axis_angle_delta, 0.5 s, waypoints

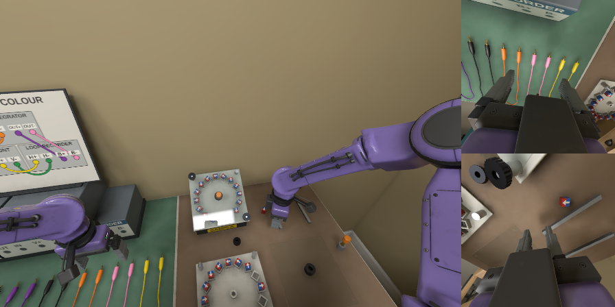R 456 -249 62, -1 1 -100, 89 -46 -1, 31. L 409 280 122, 1 0 -100, 0 -100 0, 94. Base. Camera 134 -17 654, 77 -16 -62, -20 -98 0

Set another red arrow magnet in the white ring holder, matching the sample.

right position: 13.9 -16.2 -0.3; rotation: -0.02 -0.01 -1.00 34.2
left position: 0.0 0.0 0.0; rotation: 0.65 0.76 0.05 0.1
base: 0.0 0.0 0.0
